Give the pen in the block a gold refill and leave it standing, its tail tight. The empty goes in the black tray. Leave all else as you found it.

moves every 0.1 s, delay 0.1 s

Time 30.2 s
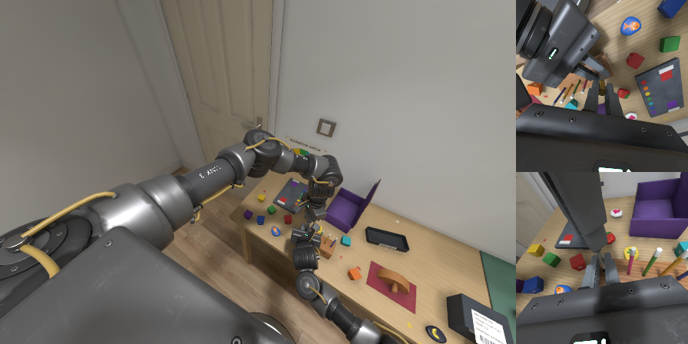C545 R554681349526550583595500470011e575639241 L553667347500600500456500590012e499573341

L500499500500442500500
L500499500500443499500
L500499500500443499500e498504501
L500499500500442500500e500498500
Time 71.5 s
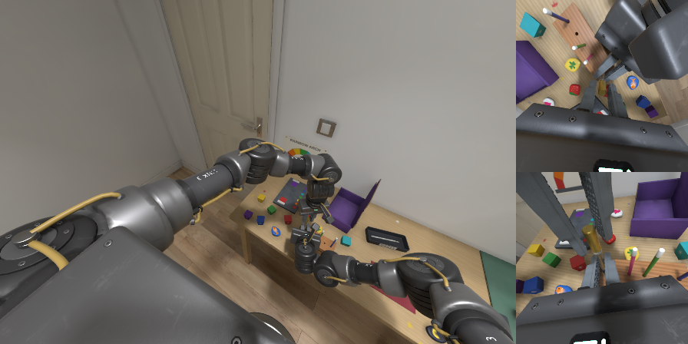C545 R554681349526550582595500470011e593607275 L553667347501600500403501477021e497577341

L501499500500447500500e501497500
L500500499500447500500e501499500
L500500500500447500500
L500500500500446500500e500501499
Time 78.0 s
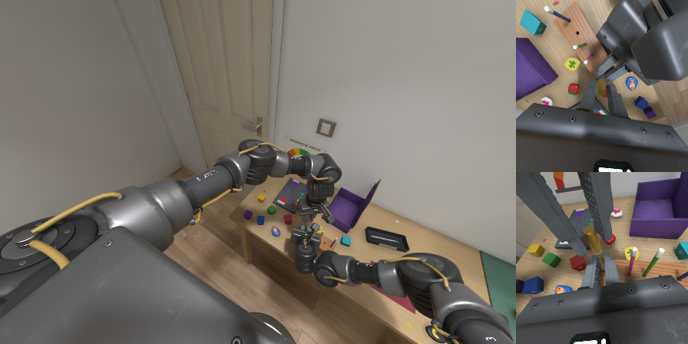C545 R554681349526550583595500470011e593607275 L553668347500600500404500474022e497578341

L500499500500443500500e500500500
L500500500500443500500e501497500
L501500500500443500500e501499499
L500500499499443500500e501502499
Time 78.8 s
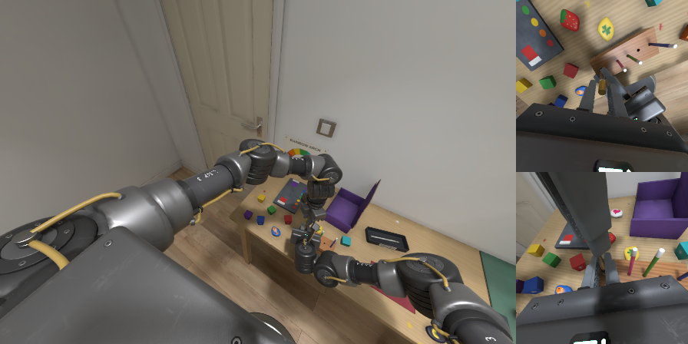C545 R554681349526550582595500470011e593607275 L553667347500600500533500406022e497578340

hold
L499500500500500500484
hold
L500500500
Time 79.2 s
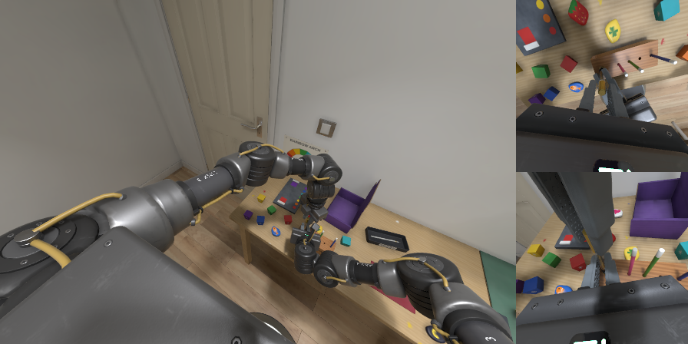C545 R554681349526550582595500470011e593607275 L553668347500600500544500410022e497578340

hold
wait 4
L500501501
hold
hold
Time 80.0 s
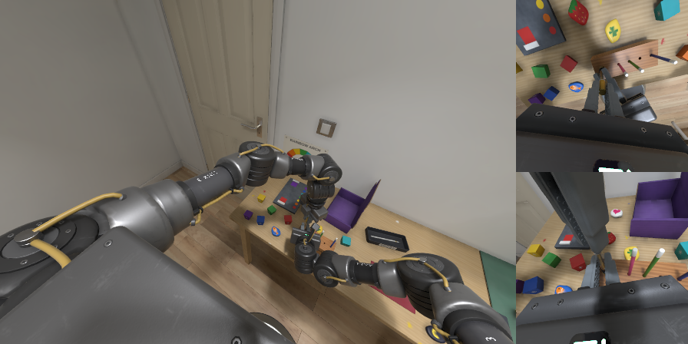C545 R554681350526550582595500470011e593607275 L553668347500600500544500410011e497578340

L500501500500523500500
L500501500500546500500e502489502
L500501501500557500500
L500501500500556500500
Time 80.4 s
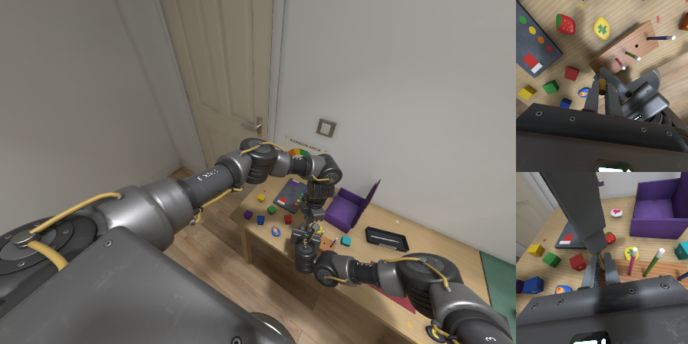C545 R554681350526550582595500470011e593607275 L553668347500600500503500400011e498576341

L500501500500542500500
L500501500500528500500
L500501500500521500500
L500501500500519500500
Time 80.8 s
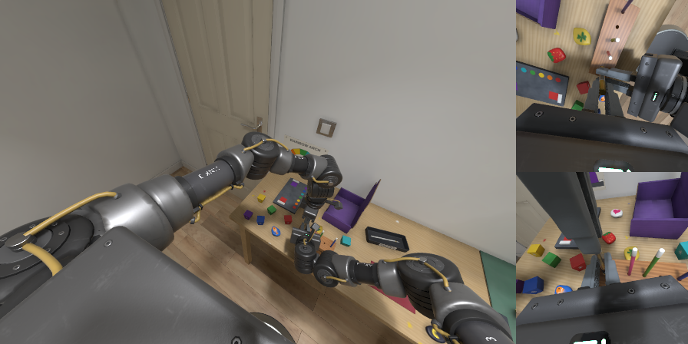C545 R554681350526550582595500470011e593607275 L553668347500600500447500415011e499572341

L500501500500519500500
L500501500500521500500e503492500
L500501500500534500500
L500501500500548500500
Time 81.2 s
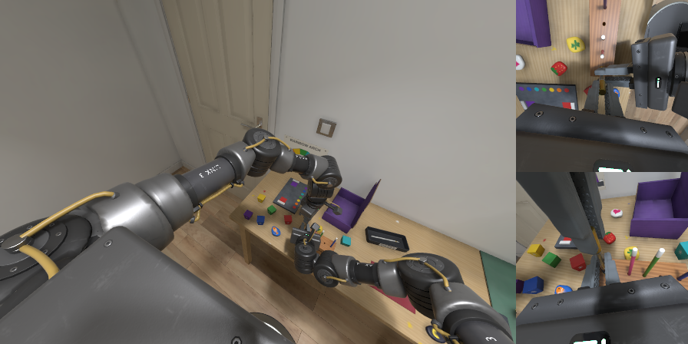C545 R554681349526550582595500470011e593607275 L553667347500600500420500440011e500569341

L501501500500555500500
L500501500500555500500
L500501500500542500500
L500501500500528500500
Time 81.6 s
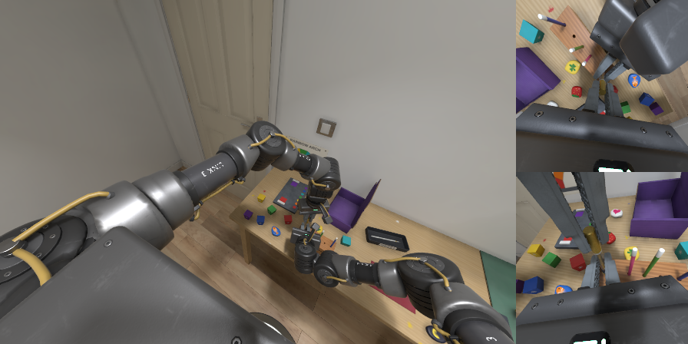C545 R554681350526550582595500470011e593607275 L553667347500600500400500508011e502564341

L500501500500521500500
L500501500500519500500
L500501500500519500500e500499499
L500501500500521500500
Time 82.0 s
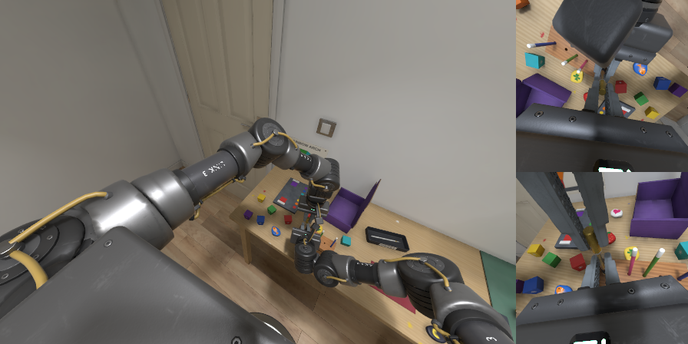C545 R554681349526550582595500470011e593607275 L553667347500600500406500534011e502562340

L500501500500534500500e499502500
L499501500500548500500e499503501
L500501500500555500500e499502500
L500501500500554500500e500503500
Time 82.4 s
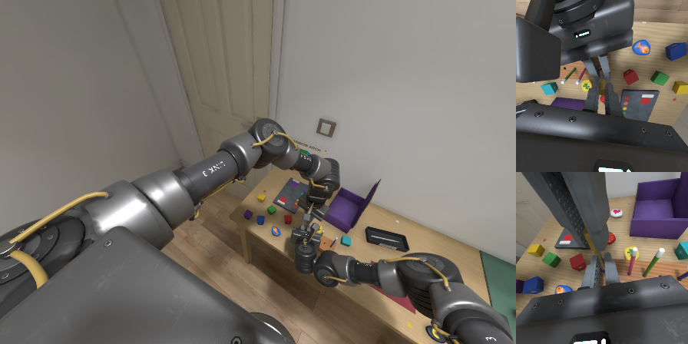C545 R554681349526550582595500470011e593607275 L553667347500600500438500578011e502563340

L500501500500542500500
L499501500500528500500
L499501500500521500500e500502501
L499501500500519500500
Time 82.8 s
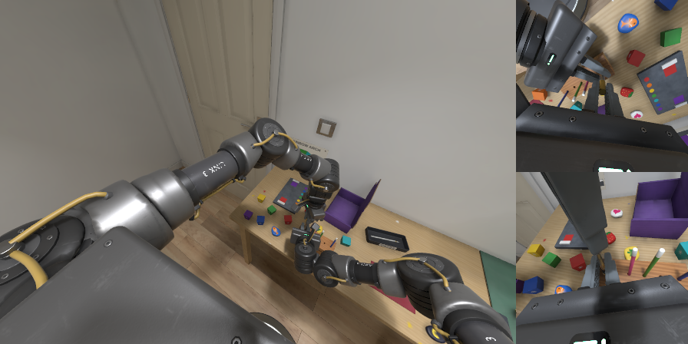C545 R554681350526550582595500470011e593607275 L553668347500600500488500599011e503562340

L500501500500519501500
L500501501500521501500e501504498
L500501500500534500500
L499501500500545500500e499500500
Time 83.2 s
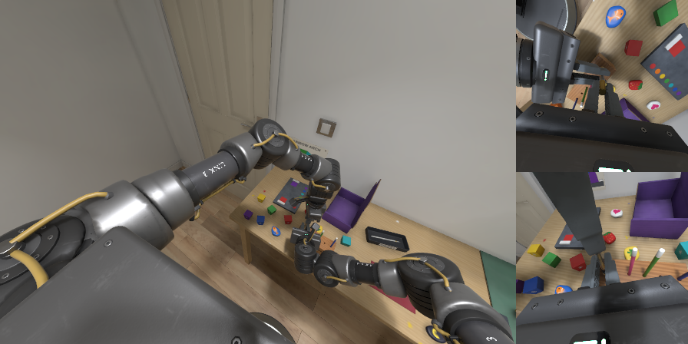C545 R554681350526550582595500470011e593607275 L553668347500600500528500596011e503563340

L499501501500540500500e499501500
L499501501500528500500e499504501
L500501501500521500500
L500501501501519500500
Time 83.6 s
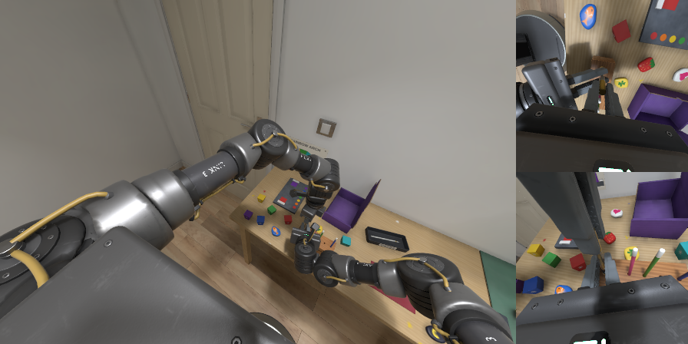C545 R554681349526550582595500470011e593607275 L553668347500600499566500576011e502563340

L500501501501519500500e501501500
L500501500500521501500
L500501501500534500500e502498499
L500501501500545500500
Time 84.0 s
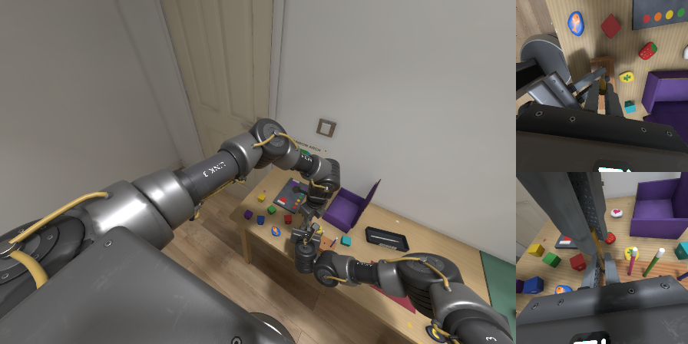C545 R554681350526550582595500470011e593607275 L553668347500600500586501552011e503563340

L500501501501533500500
hold
L500501501500502500500
L500501501500500500500
